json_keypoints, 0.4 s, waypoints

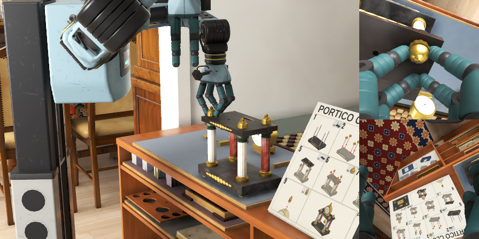R 268 -231 424, 0 0 -100, 0 100 0, 112, tips 19 -66 131, 19 66 131, -19 66 131, -19 -66 131. L 347 178 208, 0 1 -100, -75 66 1, 17, tips 18 16 131, 19 -17 131, -19 -6 127, -19 6 127. Base. Camera 276 -1463 603, -2 97 -25, 100 1 -2
{"right": {"points": [268.4, -231.3, 543.6, 268.3, -297.3, 423.6, 268.3, -165.6, 423.5], "thumb": [18.6, -65.9, 131.1], "index": [18.6, 65.7, 131.2], "middle": [-18.6, 65.7, 131.2], "ring": [-18.6, -65.7, 131.2]}, "left": {"points": [347.7, 177.1, 327.6, 333.4, 190.1, 207.7, 361.5, 165.3, 207.5], "thumb": [18.3, 16.5, 130.6], "index": [18.6, -17.2, 130.8], "middle": [-18.6, -5.6, 126.9], "ring": [-18.6, 5.7, 126.9]}, "base": [0.0, 0.0, 0.000]}

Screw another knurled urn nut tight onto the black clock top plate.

{"right": {"points": [268.6, -231.3, 544.0, 268.4, -297.1, 424.0, 268.4, -165.4, 424.0]}, "left": {"points": [352.3, 171.4, 328.3, 347.1, 181.8, 208.3, 357.1, 162.3, 208.2], "thumb": [18.3, 0.9, 124.5], "index": [18.6, 5.8, 120.8], "middle": [-18.6, 4.0, 121.8], "ring": [-18.6, -3.8, 121.9]}}
